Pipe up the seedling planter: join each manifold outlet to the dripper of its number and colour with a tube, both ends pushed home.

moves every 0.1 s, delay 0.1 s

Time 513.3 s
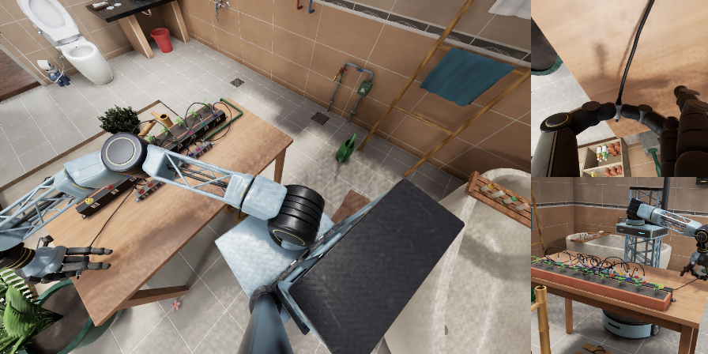C561 R320694254518597484589492545005t500483657i530598675m500511659r470598675e403606326

R496473515508500505500
R494465521516500508500
R493460523524500511500t500512492m500482489e507452483
R493457525528501513500
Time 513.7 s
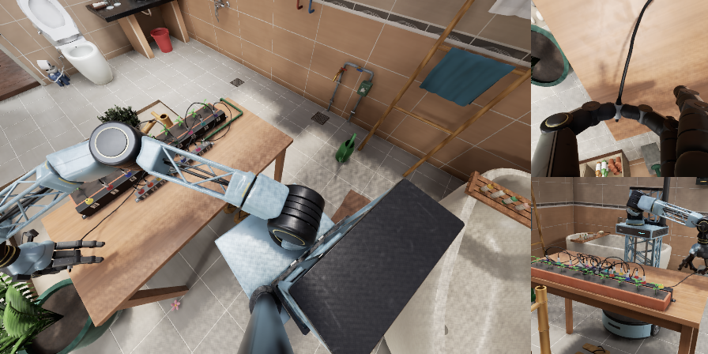C561 R317683261509600500590492544005t500483657i530598675m500511659r470594676e405595326

R492458528528502514500t500514491m500479486
R491460531528504515500t500517489m500475483
R490462534527505515500t500519487m500472480e509464476
R488465539527506516500t500521485m500469476e508472479
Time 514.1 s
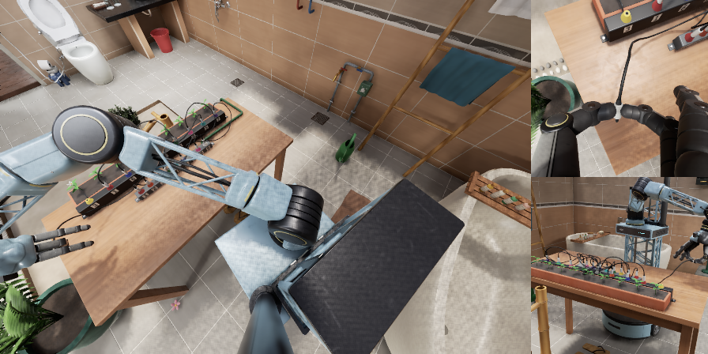C561 R313666274490592537593495537005t500483657i530598675m500511659r470594676e409575317

R485469545526506516500t500523483m500466473e506479481
R484476550526507516500e504487484
R483483554525507516500t500524483m500465473e499497486
R481495557525506514500e494508488
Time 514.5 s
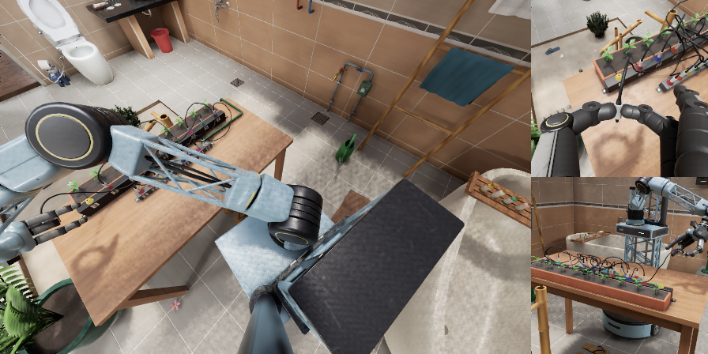C561 R307654294477569568596504528005t500483657i530598675m500512659r470594676e412566310

R481505557525504512500e489518489
R482519554525502509500e484529489
R484532549526500506500e481540488
R488546537524498502500e479549487
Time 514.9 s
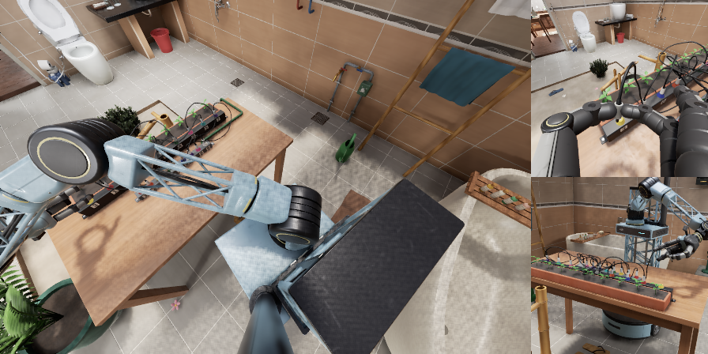C561 R299657318473539588596509526005t500484658i530598676m500512660r470594676e408572306

R492555524519497499500e480553487
R496550511512497498500e486543489
R499536505506498498500e492529494
R501518500
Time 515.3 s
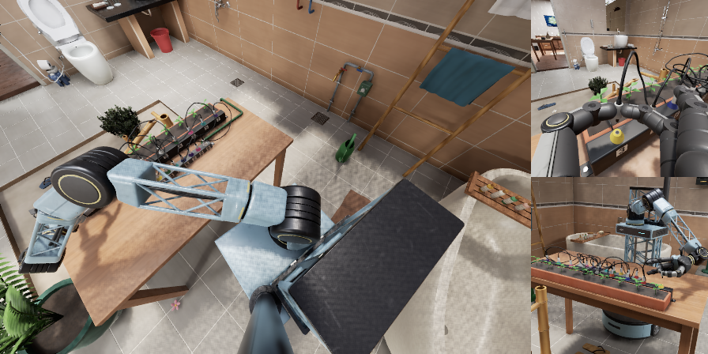C561 R296676327470518594595501530005t500484658i530598676m500512660r470594676e401591301

R501507500t500521485i500498500m500468476r500498501
Rt500519488i500495502m500472481r500494503
Rt500516490i500494503m500476485r500493503
Rt500512492i500493503m500481489
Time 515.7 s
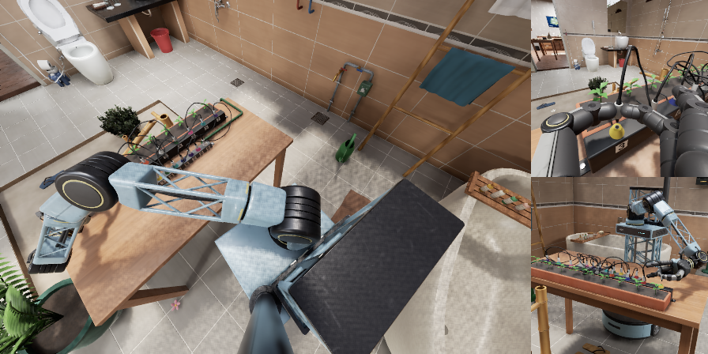C561 R296679327470517594595501531005t500484658i530595676m500512660r470591677e400595300

Ri500497501m500482490r500500501
R501503500502500500500t500512492i500501499r500503499
R500508500506500500500r500505498
R500510499507499500500
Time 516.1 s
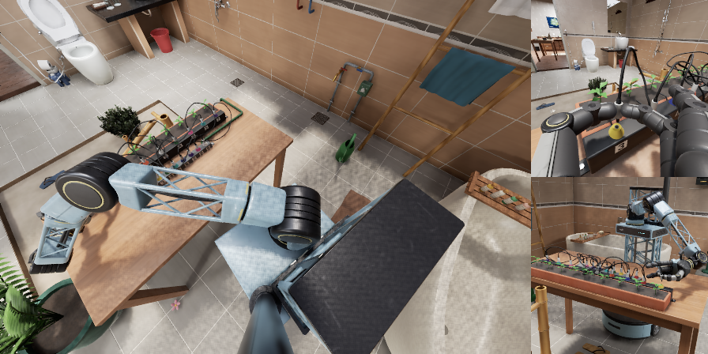C561 R296679327470516594595500531005t500484658i530591678m500512661r470590678e400596300

R500508499t500513491i500502499m500480487
R501503500502500500500t500512492m500482489r500502499
R500503501
R500504500
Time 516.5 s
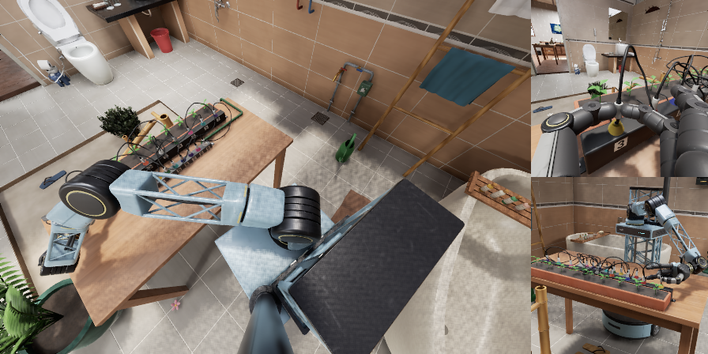C561 R296682327469510595595498531005t500484658i530593677m500512661r470594677e398600297

R501503500
R501502500
Rt500513492m500480488
Rt500516490i500501500m500476485
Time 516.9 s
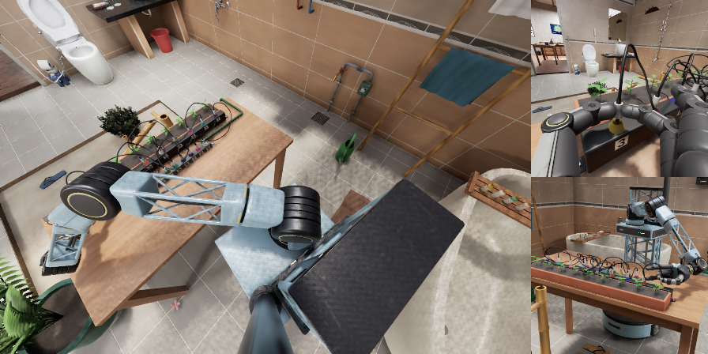C561 R296683327469510595595498531005t500484658i530594677m500512661r470594676e398601297

Rt500518488m500473481
Rt500520486m500470478
Rt500523483m500465472
R501503500t500524482m500464471
R501505500
R501506500
R501506500
